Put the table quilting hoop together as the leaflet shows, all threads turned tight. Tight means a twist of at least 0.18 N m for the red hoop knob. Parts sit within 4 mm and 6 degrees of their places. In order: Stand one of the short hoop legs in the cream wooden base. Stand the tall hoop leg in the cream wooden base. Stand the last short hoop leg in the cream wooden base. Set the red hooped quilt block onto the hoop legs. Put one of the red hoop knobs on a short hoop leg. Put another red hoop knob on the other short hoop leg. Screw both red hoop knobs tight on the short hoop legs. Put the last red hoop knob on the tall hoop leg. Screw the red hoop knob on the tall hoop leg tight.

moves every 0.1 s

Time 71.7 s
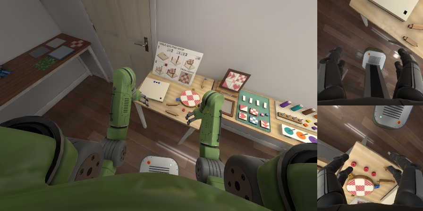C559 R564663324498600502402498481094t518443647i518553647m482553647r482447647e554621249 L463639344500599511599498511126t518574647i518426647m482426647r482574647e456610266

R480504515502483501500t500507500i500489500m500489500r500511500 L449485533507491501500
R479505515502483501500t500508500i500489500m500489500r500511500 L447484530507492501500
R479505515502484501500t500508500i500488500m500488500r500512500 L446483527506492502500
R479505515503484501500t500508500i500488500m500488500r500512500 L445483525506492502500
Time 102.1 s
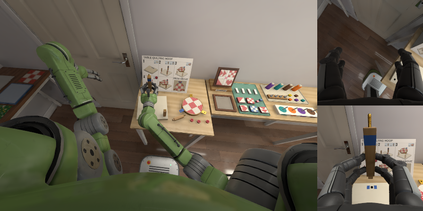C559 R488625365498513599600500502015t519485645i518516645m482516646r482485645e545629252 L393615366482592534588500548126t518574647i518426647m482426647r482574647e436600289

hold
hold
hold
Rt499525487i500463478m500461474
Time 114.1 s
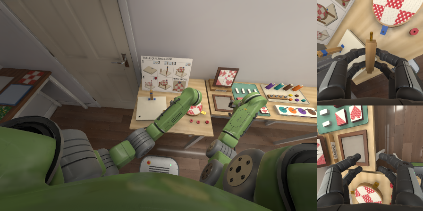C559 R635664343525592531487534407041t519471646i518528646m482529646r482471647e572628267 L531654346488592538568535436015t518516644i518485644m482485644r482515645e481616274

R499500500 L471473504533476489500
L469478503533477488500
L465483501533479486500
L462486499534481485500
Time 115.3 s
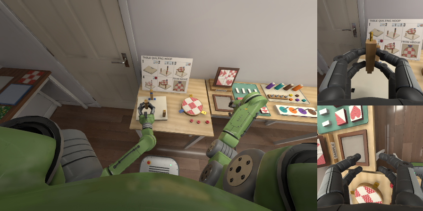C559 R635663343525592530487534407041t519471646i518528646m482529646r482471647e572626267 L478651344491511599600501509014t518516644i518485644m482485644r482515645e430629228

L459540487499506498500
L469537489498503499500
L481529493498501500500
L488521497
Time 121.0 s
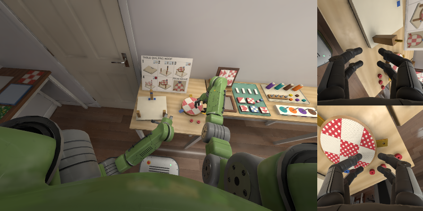C559 R583675354492599492573500431036t519474647i518526647m482526647r482474647e566617286 L518673324510585552530448580036t518526646i518474647m482475646r482526646e449634249

L540501503475474489500
L536501504477472490500
L532501504480469492500
L528501504482468493500
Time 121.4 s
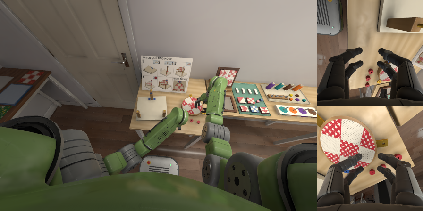C559 R583675354492599492573500431036t519474647i518526647m482526647r482474647e565617285 L533674325508596525488476596036t518526646i518474647m482475646r482526646e469632263

L524501504485466493500
L519501504488466494500
L513501503491469495500
L508500501494474496500
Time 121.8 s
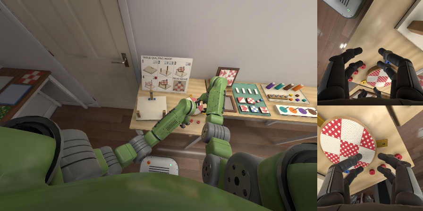C559 R583675354492599492573500431036t519474647i518526647m482526647r482474647e565617285 L542675326508599511443496582036t518526646i518474647m482475646r482526646e478629272

L503500500497481497500
L500500499499488498500
L499499500500494499500
hold
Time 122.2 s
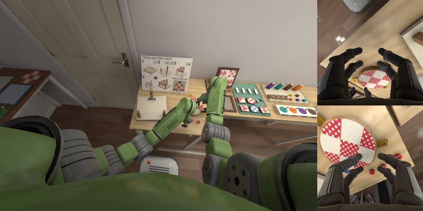C559 R583675354492599492573500431036t519474647i518526647m482526647r482474647e565617285 L543675327508599509427500569036t518526646i518474647m482475646r482526646e480629273

hold
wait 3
L498499498
hold
hold
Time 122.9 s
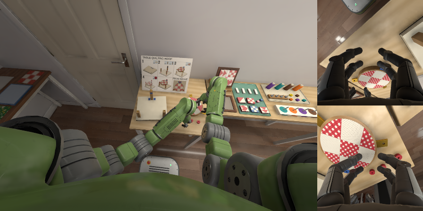C559 R583675354492599492573500431036t519474647i518526647m482526647r482474647e565617285 L543675327508599509427500569036t518526646i518474647m482475646r482526646e479629273

hold
B501497503
B505487511
B510473522
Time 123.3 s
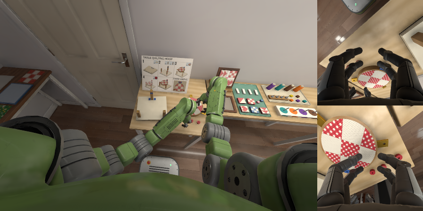C559 R584675354492599492573500431036t519474647i518526647m482526647r482474647e567617286 L544675327509599509427500569036t518526646i518474647m482475646r482526646e481629273

B516461532
B518455537
B519453538
B517459534
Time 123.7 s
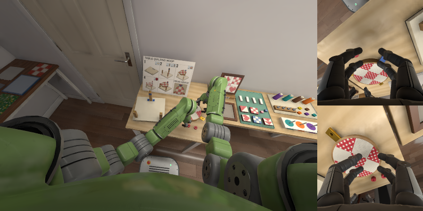C559 R583675354491599492573501431036t519474647i518526647m482526647r482474647e565616286 L543675327508599509427499569036t518526646i518474647m482475646r482526646e479629273

B513469526
L493498498500500499500 B506484514
hold
hold
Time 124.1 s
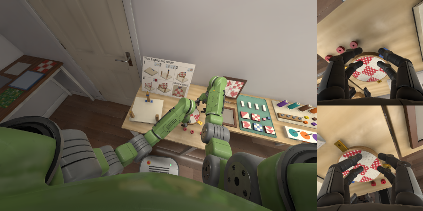C559 R581675353491599491573500431036t519474647i518526647m482526647r482474647e562617284 L541675326508599509427500569036t518526646i518474647m482475646r482526646e476629271

hold
hold
R505502501
hold
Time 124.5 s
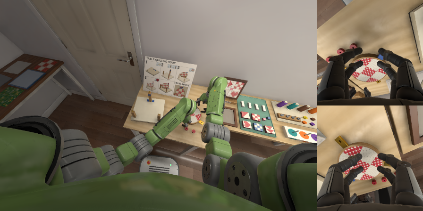C559 R584675354492599492573500431036t519474647i518526647m482526647r482474647e566617286 L544675327509599509427500569036t518526646i518474647m482475646r482526646e480629273

hold
hold
hold
hold
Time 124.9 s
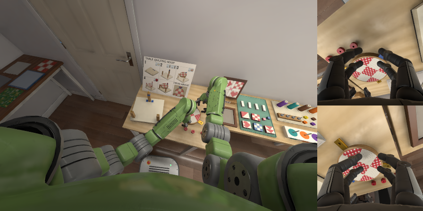C559 R583675354492599492573500431036t519474647i518526647m482526647r482474647e565616285 L543675327508599509427500569036t518526646i518474647m482475646r482526646e479629273

R499500501503495506500 L496507496
R502503506505490511500 L496515495
R505505520504491510500 L499518498
R507507532 L503514503
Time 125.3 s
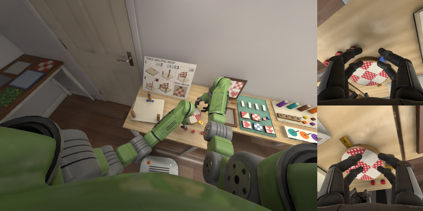C559 R584676358481598495578512439036t519474647i518526647m482526647r482474647e569615289 L542680326508599509427500569036t518526646i518474647m482475646r482526646e478630272

R507507535499502498500 L503509504
R504508530498506492500 L501504503
R500508520498508490500 L499501500
R497508510498507491500
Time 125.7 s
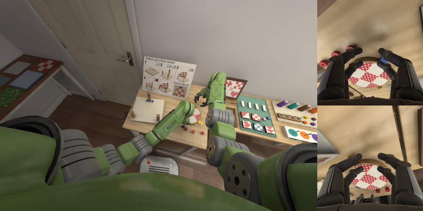C559 R586680370488599492575504434036t519474647i518526647m482526647r482474647e570609300 L543683327508599509427500569036t518526646i518474647m482475646r482526646e478630272

R496506502499505495500
R497504499
R498502498 L500500499
R499500499500500499500
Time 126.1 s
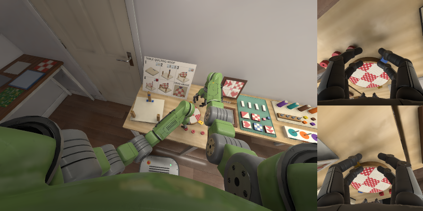C559 R586682371491599492572501431036t519474647i518526647m482526647r482474647e570609303 L544683327508599509427500569036t518526646i518474647m482475646r482526646e479630272

R499499499
hold
hold
hold
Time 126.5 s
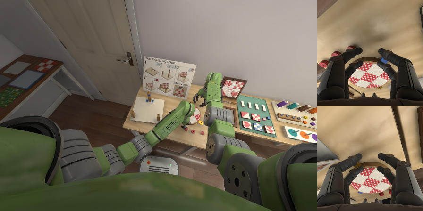C559 R585682371492599491573500431036t519474647i518526647m482526647r482474647e569609302 L544683327508599509427500569036t518526646i518474647m482475646r482526646e479630272

hold
hold
hold
R500500499 L500499500
hold
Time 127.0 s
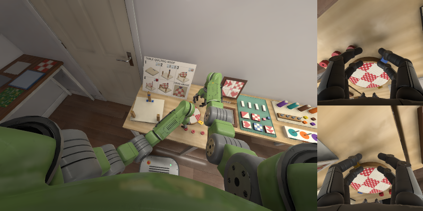C559 R586683371492599491573500431036t519474647i518526647m482526647r482474647e569609302 L544683327508599509427500569036t518526646i518474647m482475646r482526646e479630272

hold
hold
R499502499 L500503499
R500506499 L500508499
R500511500500499500500 L501512500499499500500
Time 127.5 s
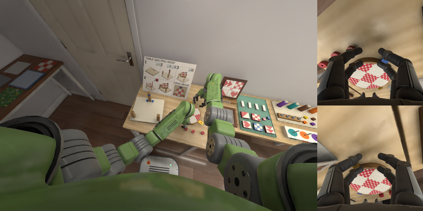C559 R586684371492599491573500431036t519474647i518526647m482526647r482474647e570609303 L544684327508599509427500569036t518526646i518474647m482475646r482526646e479631273

R500513500 L501514500
R498512498 L501513501
R497509497 L501510501
R496506496 L501506501
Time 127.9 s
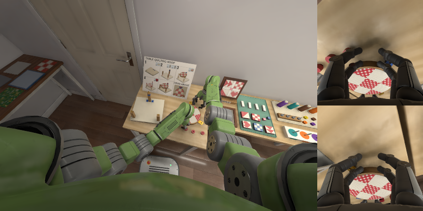C559 R586690371492599491573500432036t519474647i518526647m482526647r482474647e570609303 L545690327508599508427500568036t518526646i518474647m482475646r482526646e480631273

R496502495 L502503501
R496500495 L502501502
R495499495 L503499503
R496499495 L502499503m500499501
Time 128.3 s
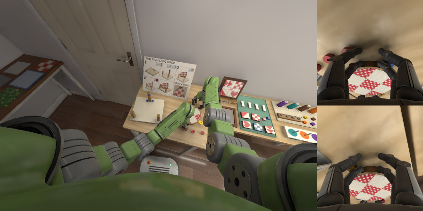C559 R584690370492599492573500432036t519474647i518526647m482526647r482474647e569611302 L546691329508599508427500568036t518526646i518474647m482474646r482526646e481630274

R497499496 L501499502
R497500497500500501500 L501499502
hold
hold
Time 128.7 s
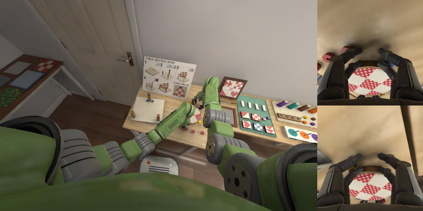C559 R584690369492599492573501431036t519474647i518526647m482526647r482473647e569612301 L547691329508599508427500568036t518526646i518474647m482473647r482526646e482630275

Lm500501500r500501501
R497499496 L500497501
R498491494499502500500r500501499 L498490503501503500500m500502500
R500483492499505500500 L496482505501506500500
R502480489499510501500 L492478509500511499500m500502499
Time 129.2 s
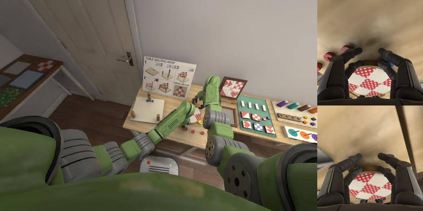C559 R585687368492599492570500429036t519474647i518526647m482526647r482473647e568612299 L546688329508599508429500571036t518526646i518474647m482473647r482527647e481630274

R502483486499513502500 L488478511500515500500m500502499
R500485484499516502500r500502500 L485479514501518501500
R499487483499518502500 L484481516501519501500m500503499r500499500
R497488482500519503500r500503500 L483482518501519501500
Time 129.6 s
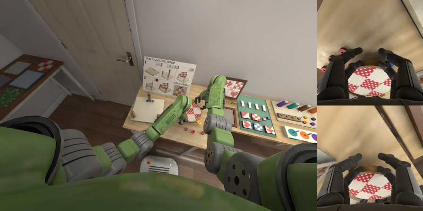C559 R587680364489599495552501415036t519474647i518526647m482526647r482473647e569615293 L540681335508599506447500585036t518526646i518474647m482473647r482527647e479628277

R495488482500518503500 L483481518501519502500
R492485481499518503500 L483479517501520502500
R489482480499518503500 L482476518501520502500
R484478480500518504500 L480471518501519503500r500498499
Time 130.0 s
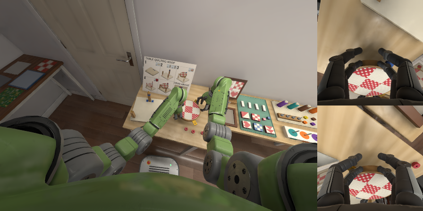C559 R585674357485599499527503404036t519474647i518526647m482526647r482474647e568619285 L532673342507600504472498596036t518526646i518474647m482473647r482527647e478625281

R479475481501518504500 L478466517501519503500
R474472481501518505500 L475463517502519503500m500504499
R469471481501518505500 L473462517502519503500
R465472482501518505500r500503499 L471463516503519504500
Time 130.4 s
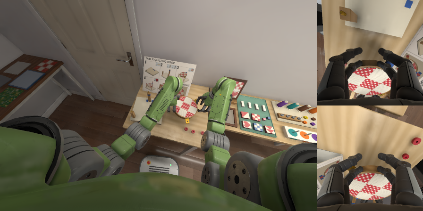C559 R577664350480598506500506400036t519474647i518526647m482526647r482474647e564621275 L522660349503600505498495600036t518526646i518474647m482473647r482527647e477619285

R462474482502517505500 L470466516503519504500
R460479482502517504500 L470472516502519503500
R457484482502518504500 L470478516502519502500
R454491483501518504500 L469486515502520502500m500505499
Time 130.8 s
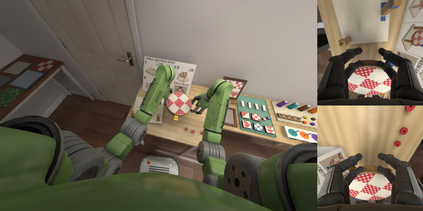C559 R562655343479597515473509404036t519474647i518526647m482526647r482474646e558625265 L509648357501600508525492596036t518526646i518474647m482473646r482527647e473612288

R451496484501518503500 L468493515502519502500
R448499485501517502500r500502500 L466497514501519501500
R445500485502516502500 L465498513501518500500r500497499
R444500486502516502500 L465499512501517500500
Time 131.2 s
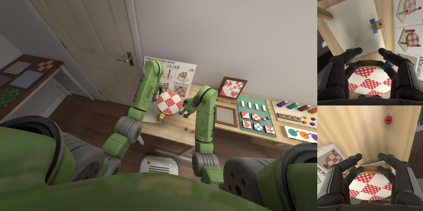C559 R542655337482596522449510414036t519474647i518526647m482526647r482475646e553631255 L495646363501600510550491586036t518526646i518474647m482474646r482527647e468610289

R444500487501516502500r500501500 L466499511502517501500
R444500489501515502500 L467500510501517501500m500505500
R444500490501515502500 L468500510501517500500r500497500
R444500490501516501500 L470500510501517500500
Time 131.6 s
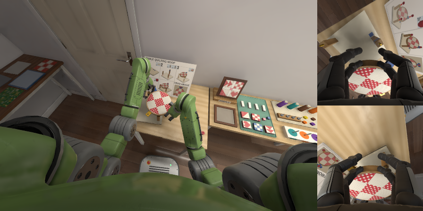C559 R521656332486595527431510429036t519474647i518526647m482526647r482474647e550634251 L480646369503599511569490572036t518527646i518474647m482474647r482527646e463609290

R445500491501517501500 L473501509501518500500m500505499
R449500491501517501500 L479502508500519500500
R453501491501517501500m500500499 L485503508500519500500r500496499
R461501493501516501500 L492503506500517500500
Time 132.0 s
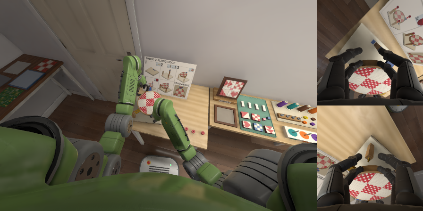C559 R501657328494595530415511448036t519474647i518526647m482526647r482474647e544634254 L471647373505599511585490552036t518526646i518474647m482474647r482527647e459607293

R469502495501514501500 L496504504500515500500m500504498
R478503497501510501500 L498505501500511500500
R485503498501506501500 L499506499500507500500r500496499
R491502499r500501499 L501506498500504499500
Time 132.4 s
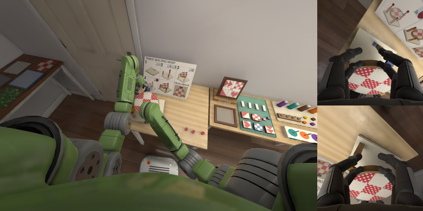C559 R491659326499595531408511463036t519474647i518526647m482526646r482474647e540634256 L469649375507599510592490538036t518526646i518474647m482474646r482526647e458607294

R496501501 L502504497
R499500501 L502503497499501500500
R499499501r500501500
R499498501501500500500m500500501
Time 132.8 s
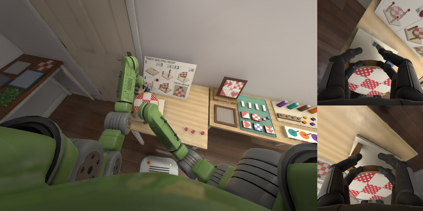C559 R490660326498595531407510464036t519474647i518526647m482526646r482474646e539634256 L469651376507599509592490537036t518526646i518474647m482474646r482526647e458607295

hold
Rr500501500
Lm500503500
hold
R499498501500500501500 L503501497
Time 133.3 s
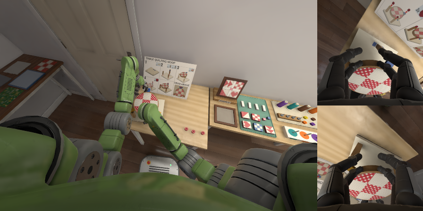C559 R490660326499595531407511464036t519474647i518526647m482526647r482474647e539634256 L469651376507599510592490537036t518526646i518474647m482474647r482526646e458607295

R499499501500500502500 L503502497499501501500
R499501501500500502500 L503503497
R499502501 L503504497499501501500
R499502501m500499499 L503505496
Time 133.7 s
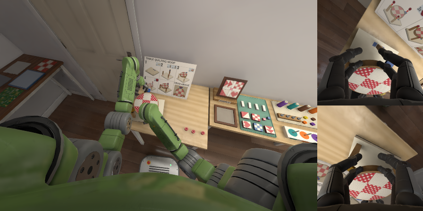C559 R490661326497595530407508465036t519474647i518526647m482527647r482474647e540635256 L469652376506599509593491536036t518526646i518474647m482474647r482526646e458607295

R500502501 L503505496
R500502501 L502505496
R500502501 L502505497
R499504501 L502507497
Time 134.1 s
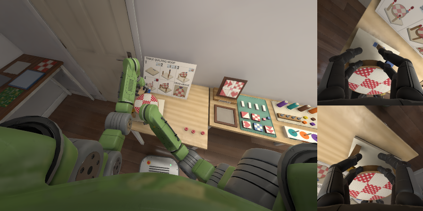C559 R490663326497595530407508465036t519474647i518526647m482526646r482474647e540635256 L469654376506599509593492536036t518526646i518474647m482474647r482526646e458608295

R499505502 L502508497
R500505502 L502508496
R500504501 L502508496
R500504501 L502507496r500498500
